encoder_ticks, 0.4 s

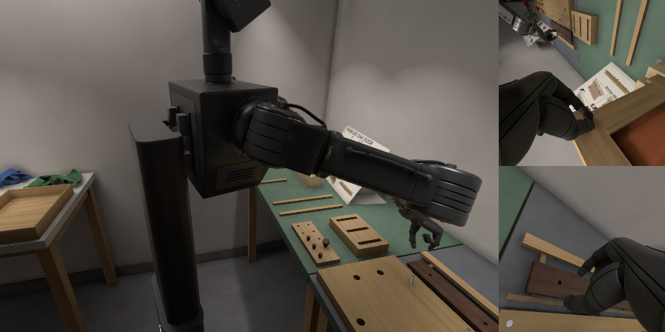R joints 70 40 -100 85 37 -77 99, 570 -278 114, -9 -12 -99, 77 -63 1, 19, tips 13 17 105, 13 61 105, 5 37 62, -9 34 55, -18 33 50. L joints 96 55 -122 55 -12 53 18, 651 387 280, 78 -10 -62, 26 95 17, 1, tips 13 -31 105, 13 -51 105, 6 -38 53, -8 -36 47, -19 -35 43. Torso joints 925. Base. Camera -176 -585 640, 43 81 -39, 88 -47 0
2846,2507,908,3018,2467,1171,3170,19,13,17,105,13,61,105,5,37,62,-9,34,55,-18,33,50,3137,2668,656,2674,1917,2652,2253,1,13,-31,105,13,-51,105,6,-38,53,-8,-36,47,-19,-35,43,925,0,0,2048

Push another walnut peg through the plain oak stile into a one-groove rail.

2846,2507,908,3017,2467,1172,3169,19,13,17,105,13,62,105,5,37,62,-9,34,55,-18,33,50,3127,2650,661,2646,1923,2661,2251,0,14,-44,100,15,-38,101,6,-38,53,-8,-36,46,-18,-35,43,925,0,0,2048
